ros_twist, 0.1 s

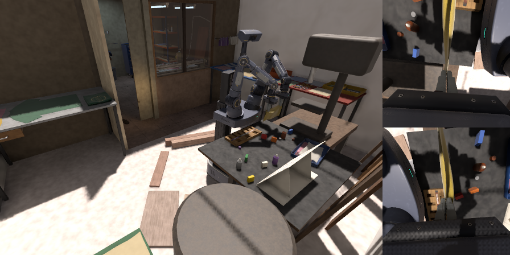R 309 -22 1037, 0 0 -100, 100 -10 0, 2. L 328 163 1038, 0 0 -100, -100 10 0, 2. Base. Camera 989 -1538 1759, -64 58 -51, 67 74 0

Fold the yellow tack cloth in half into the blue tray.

right_twist: {linear: {x: 0.000, y: 0.000, z: 0.000}, angular: {x: 0.00, y: 0.00, z: 0.00}}
right_gripper: {position: 0.004}
left_twist: {linear: {x: 0.000, y: 0.000, z: 0.000}, angular: {x: -0.01, y: -0.02, z: -0.01}}
left_gripper: {position: 0.005}
cmd_vel: {linear: {x: 0.000, y: 0.000}, angular: {z: 0.00}}
